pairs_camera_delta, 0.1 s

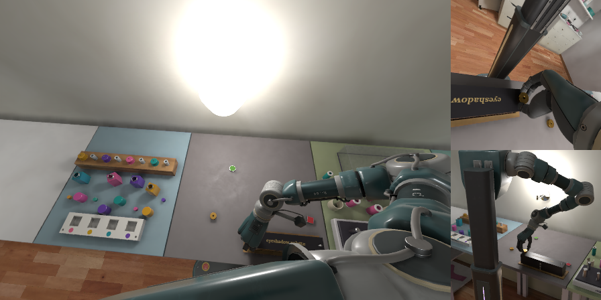R 99 319 666, 1 53 85, -55 71 -44, 19, tips 15 28 124, 24 63 125, 6 62 125, -10 41 57, -21 40 52. Base. Camera 823, 0 -52 -85

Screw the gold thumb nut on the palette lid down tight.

position x=-1 y=+1 z=-2 rotation rx=+0.0 ry=+11.2 rz=+18.4 grip=-15 thumb thumb_x=+2 thumb_y=+15 thumb_z=-4 index index_x=-1 index_y=-6 index_z=-1 middle middle_x=+0 middle_y=-5 middle_z=-2 ring ring_x=+0 ring_y=+0 ring_z=-1 little little_x=+0 little_y=+1 little_z=-1 | base forward=+0 left=+0 turn_left=+0.0
